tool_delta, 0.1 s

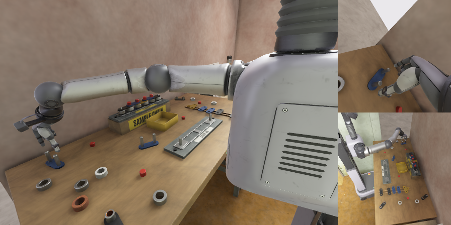R -408 266 420, 0 100 0, -90 0 43, 50, tips 13 -4 105, 12 82 105, 5 37 62, -9 34 56. Base. Camera 340, -2 38 93, 100 6 0

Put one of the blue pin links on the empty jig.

R500501501500500500501t500500500i500500500m500500500r500500501 B500500500
